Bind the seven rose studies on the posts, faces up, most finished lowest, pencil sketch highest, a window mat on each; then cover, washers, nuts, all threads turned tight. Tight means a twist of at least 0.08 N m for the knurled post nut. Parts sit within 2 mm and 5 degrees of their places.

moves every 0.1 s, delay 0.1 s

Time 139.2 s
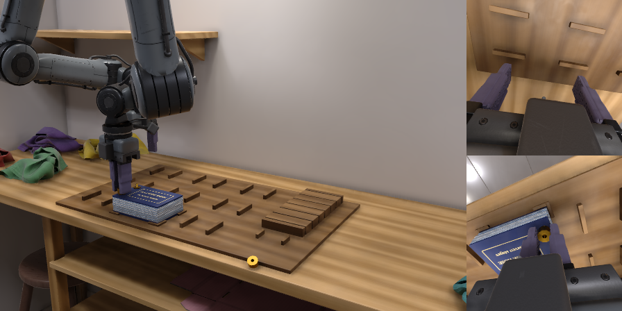C516 R435603521500600500442500581019e471532446 L435598584500600500447500415094e376527525

R500500500500552500500
R500500500500551500500
R500500500500551500500
R500501500500552500500
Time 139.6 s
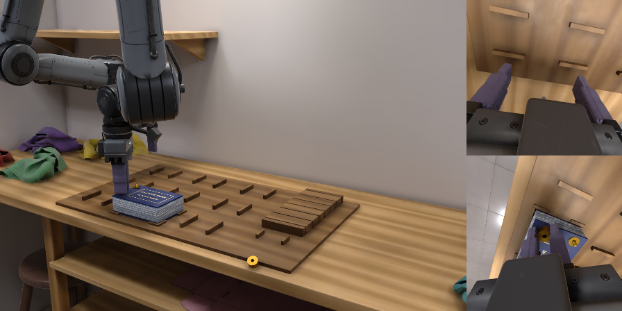C516 R435603521500600500516500599019e467532440 L435598584500600500447500415094e376527525

R500501500500551500500
R500501500500551500500
R500501500500551500500
R500501500500551500500
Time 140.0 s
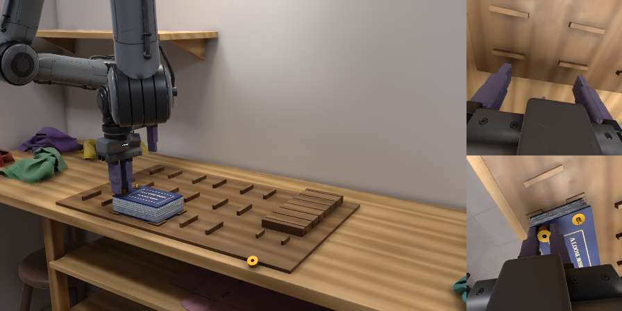C516 R435603521500600500582500558019e465532437 L435598584500600500447500415094e376527525

R500501500500551500500
R500501500500551500500
R500501500500551500500
R500501500501551500500
